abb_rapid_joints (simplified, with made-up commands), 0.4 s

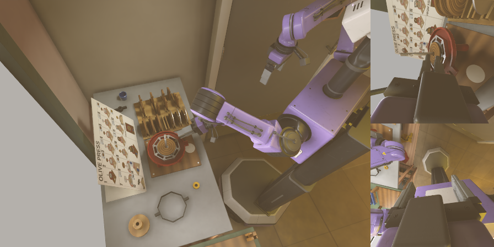R joints 156 14 78 107 4 -100 111, 259 40 432, 0 0 -100, 0 -100 0, 94. L joints 121 28 20 130 -89 -118 115, 430 368 139, 45 80 -39, -18 -34 -92, 12. Torso joints 799. Base. Camera 69 732 1085, 35 -38 -86, -71 -70 2
T_ROB_R: MoveAbsJ [156.1,14.2,78.2,106.6,4.2,-99.8,111.5], v10, fine, tool0;
T_ROB_R: g_MoveTo 94.0;
T_ROB_L: MoveAbsJ [121.3,28.3,20.0,129.7,-88.9,-118.2,114.8], v10, fine, tool0;
T_ROB_L: g_MoveTo 12.4;
Set_torso [798.8];
Set_base [0.0,0.0,0.0];

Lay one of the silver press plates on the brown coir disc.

T_ROB_L: MoveAbsJ [124.0,40.4,31.6,125.3,-88.5,-101.9,88.4], v150, fine, tool0;
T_ROB_L: g_MoveTo 24.4;
